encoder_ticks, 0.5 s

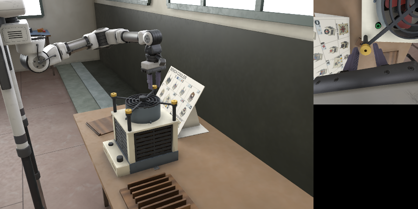R joints -17 99 85 90 81 94 2, 727 -259 292, 0 0 -100, -97 -25 0, 35. Torso joints 690. Base. Camera 214 -1379 725, 39 83 -40, 90 -43 -2
1849,3179,3021,3070,2965,3123,2076,35,690,0,0,2048

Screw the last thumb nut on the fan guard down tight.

1848,3213,3055,3067,2931,3090,1335,35,690,0,0,2048
